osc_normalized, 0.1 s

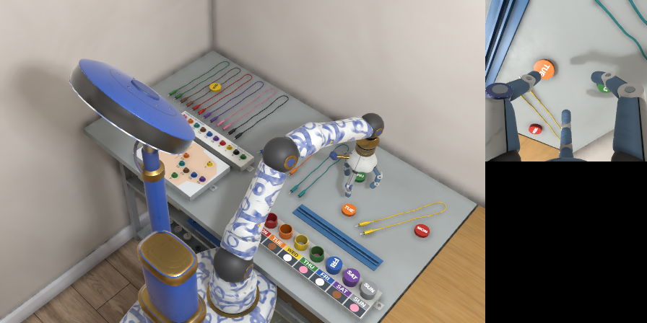R 563 -71 82, -2 1 -100, 99 13 -2, 88, tips 0 -52 147, 45 26 147, -45 26 147. Base. Camera -616 -625 1487, 52 46 -73, 68 -74 2

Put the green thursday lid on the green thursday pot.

[0.123, 0.058, -0.011, 0.000, 0.000, 0.000, -0.24, 0.000, 0.000, 0.000, 0.000, 0.000, 0.000, 0.000, 0.000, 0.000, 0.000, 0.000, 0.000]
